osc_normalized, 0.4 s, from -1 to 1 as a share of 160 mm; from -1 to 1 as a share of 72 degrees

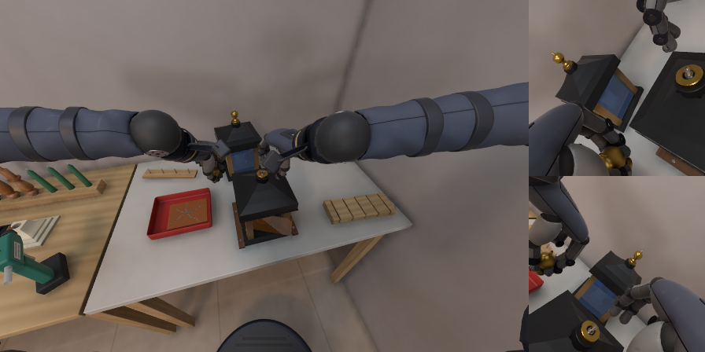R 475 -18 288, 22 14 -96, 83 49 26, 51, tips 15 14 124, 24 80 125, 6 79 125, -10 40 66, -21 39 60. L 484 135 239, 1 0 -100, -97 25 0, 5, tips 15 -36 124, 23 -56 125, 6 -57 125, -10 -41 58, -21 -41 52. Base. Head 0 45. Camera 132 1 590, 71 0 -70, 0 -100 0

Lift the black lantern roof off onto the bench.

[0.076, 0.134, -0.051, -0.072, 0.173, -0.189, -0.06, 0.000, 0.000, 0.000, 0.000, 0.000, 0.000, 0.000, 0.000, 0.000, 0.000, 0.000, 0.000, 0.000, 0.000, 0.000, -0.205, 0.076, -0.569, 0.000, 0.000, 0.000, 0.92, 0.000, 0.007, 0.002, 0.001, -0.003, 0.008, 0.006, -0.012, 0.004, 0.005, -0.005, 0.032, -0.003, 0.006, 0.016, 0.000, 0.000, 0.000, 0.000, 0.000]
